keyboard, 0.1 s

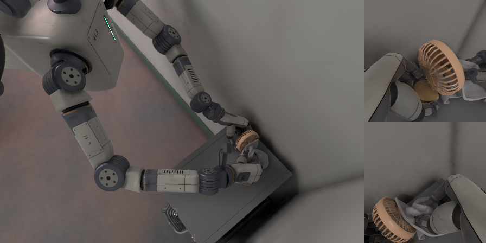R 173 789 202, 24 71 66, 94 0 -35, 0, tips 15 36 125, 16 54 126, 6 45 63, -10 43 56, -22 42 51. L 163 840 255, 25 63 -73, -96 7 -26, 21, tips 17 -22 124, 15 -71 125, 6 -45 63, -10 -43 56, -22 -41 51. Camera 855, -7 92 39, 100 7 0

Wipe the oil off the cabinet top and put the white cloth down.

R> d2 r6 w2 L> x15
